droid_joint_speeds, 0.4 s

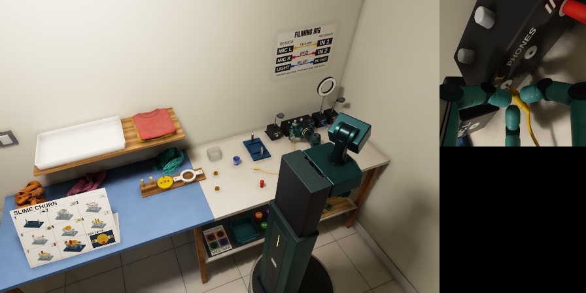R joints -60 49 43 -102 34 -79, 341 686 843, -4 71 -70, 4 -70 -71, 14, tips 0 -10 133, 16 9 136, -15 9 136. Torso joints 537. Base. Camera -690 -606 2196, 27 69 -68, 92 -38 -2

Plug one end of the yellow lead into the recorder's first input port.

[-0.01, -0.13, 0.24, -0.13, -0.07, 0.17, 0.90, 0.000, -0.003, 0.002, -0.003, -0.001, 0.000, 0.003, 0.000, 0.000, 0.000, 0.000, 0.000, 0.000]
